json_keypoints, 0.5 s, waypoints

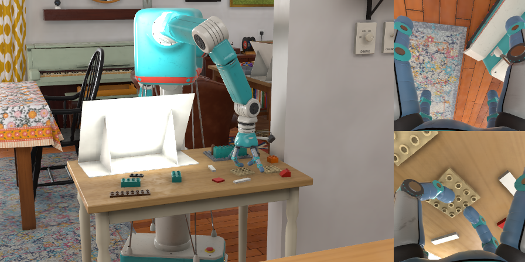R 331 -470 770, -1 -1 -100, -80 -60 1, 20, tips 0 -17 111, 95 0 110, 0 17 111, -96 0 109. L -131 349 476, 7 -3 -100, 97 -22 8, 126, tips 0 73 123, 73 0 123, 0 -73 123, -73 0 123. Base. Camera 338 -2334 1339, -9 97 -23, 100 10 0
{"right": {"points": [332.0, -468.6, 890.4, 347.1, -457.6, 770.2, 314.8, -481.6, 770.6], "thumb": [0.0, -16.8, 111.2], "index": [94.5, 0.0, 110.1], "middle": [0.0, 16.9, 111.2], "ring": [-95.9, 0.0, 108.9]}, "left": {"points": [-139.5, 352.7, 595.4, -60.1, 332.9, 481.3, -202.1, 365.2, 470.3], "thumb": [0.0, 72.7, 123.1], "index": [72.8, 0.0, 123.1], "middle": [0.0, -72.8, 123.1], "ring": [-72.8, 0.0, 123.1]}, "base": [0.0, 0.0, 0.000]}

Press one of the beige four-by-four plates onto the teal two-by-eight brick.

{"right": {"points": [332.0, -467.4, 878.9, 347.2, -456.2, 758.7, 315.1, -480.2, 759.1], "thumb": [0.0, -17.4, 111.1], "index": [96.7, 0.0, 108.0], "middle": [0.0, 17.1, 110.7], "ring": [-95.6, 0.0, 108.7]}, "left": {"points": [-139.2, 352.8, 595.5, -59.9, 332.9, 481.2, -201.9, 365.2, 470.4]}, "base": [0.3, 0.0, 0.000]}
